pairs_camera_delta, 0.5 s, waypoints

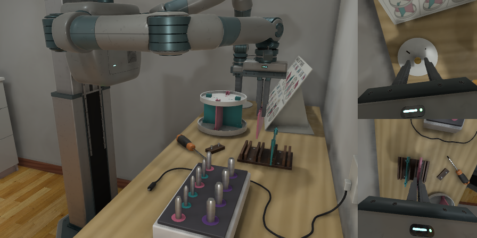R 268 -22 978, 1 95 33, -93 -11 35, 4. L 318 -125 1612, 1 95 32, -34 31 -89, 48. Base. Camera 456, -1 -95 -32

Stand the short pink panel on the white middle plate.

R: position x=-26 y=-96 z=+55 rotation rx=-0.1 ry=+0.8 rz=+0.2 grip=-4 | L: position x=+0 y=+0 z=+0 | base forward=+0 left=+0 turn_left=+0.0
